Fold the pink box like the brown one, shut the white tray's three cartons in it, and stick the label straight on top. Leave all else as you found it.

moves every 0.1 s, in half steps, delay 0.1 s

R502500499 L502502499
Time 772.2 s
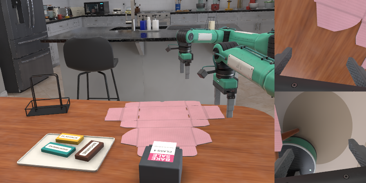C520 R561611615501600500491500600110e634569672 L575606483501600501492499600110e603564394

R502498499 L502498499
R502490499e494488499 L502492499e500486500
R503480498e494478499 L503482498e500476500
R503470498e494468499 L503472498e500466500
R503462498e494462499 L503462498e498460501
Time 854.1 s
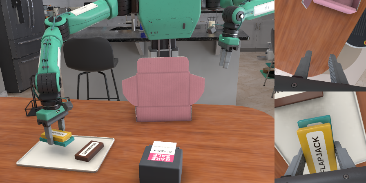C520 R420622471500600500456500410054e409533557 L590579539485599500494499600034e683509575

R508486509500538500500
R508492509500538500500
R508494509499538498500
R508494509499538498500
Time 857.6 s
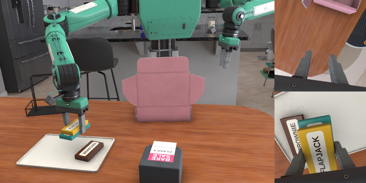C520 R440618473500600500408500539054e408531557 L590579538485599500494499600034e682510575

R561530466
R541538479
R521542489
R508536497
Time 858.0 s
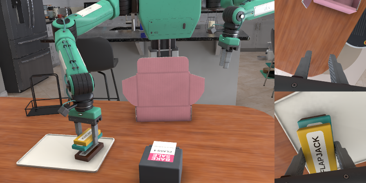C520 R451627466500600500408500539054e421537548 L590580538485599500494499600034e682509575

R503526501
R501512502
R499504503500500500522
hold
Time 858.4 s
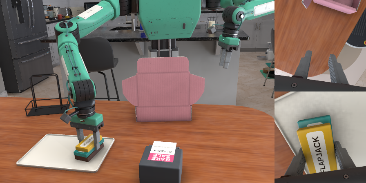C520 R451630466500600500408500539054e423539547 L590579539485599500494499600034e683509575

hold
hold
R499502503
R501510502
R501518502
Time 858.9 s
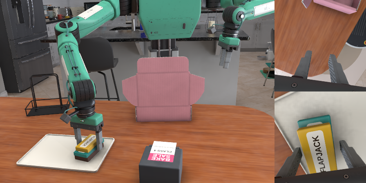C520 R451630466500600500408500539076e423539547 L590579539485599500494499600034e683509575

R501522502
R501520502
R501514502
hold
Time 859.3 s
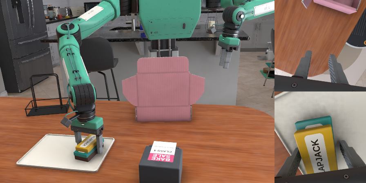C520 R451634466500600500408500539076e424541547 L590579539485599500494499600034e683509575

hold
R499500503500500500497
R499500503500500500496
R501500502500500500497
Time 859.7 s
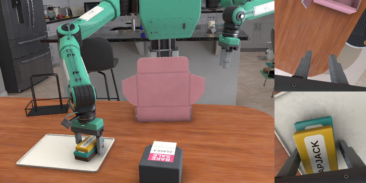C520 R451635466500600500408500539073e425542547 L590579539485599500494499600034e683509575

R501500502
R501500502500500500497
hold
R498500501498500501497
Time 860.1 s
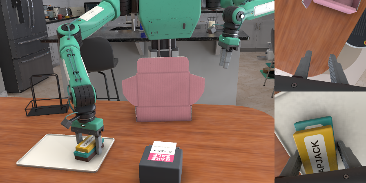C520 R451635466500600500408500539067e425542547 L590579539485599500494499600034e683509575

hold
R501500502500500500497
hold
R501500502500500500497
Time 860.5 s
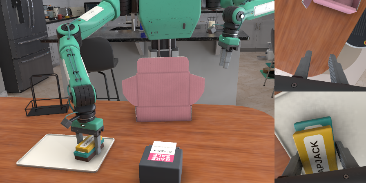C520 R451635466500600500408500539061e424541547 L590579539485599500494499600034e683509575

hold
R499500503500500500497
hold
R501500502500500500497
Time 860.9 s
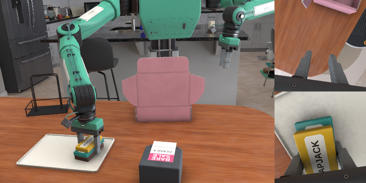C520 R451635466500600500408500539056e424541547 L590579539485599500494499600034e683509575

hold
R501498502
R501482502
R498460501
R498434501e478458499
